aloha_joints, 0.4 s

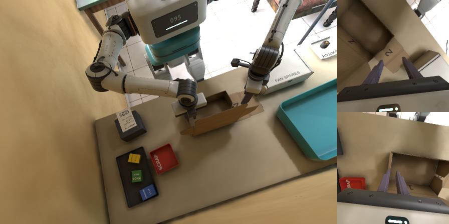R joints 106 23 -106 86 -74 83 -116, 495 -96 82, 0 -1 -100, 7 100 -1, 22. L joints 119 29 -121 88 116 -76 99, 505 169 100, 1 0 -100, -77 64 -1, 69. Torso joints 293. Base. Camera 753 -166 846, -39 -2 -92, 35 92 -17
[2.073, 0.513, -2.118, 1.544, 2.024, -1.321, 1.735, 0.54, 1.856, 0.401, -1.842, 1.509, -1.300, 1.440, -2.021, 0.17, 0.293, 0.000, 0.000, 0.000]

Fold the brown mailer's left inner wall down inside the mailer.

[1.999, 0.565, -2.061, 1.430, 1.973, -1.391, 1.064, 0.54, 1.834, 0.408, -1.852, 1.512, -1.312, 1.415, -2.027, 0.17, 0.293, 0.000, 0.000, 0.000]
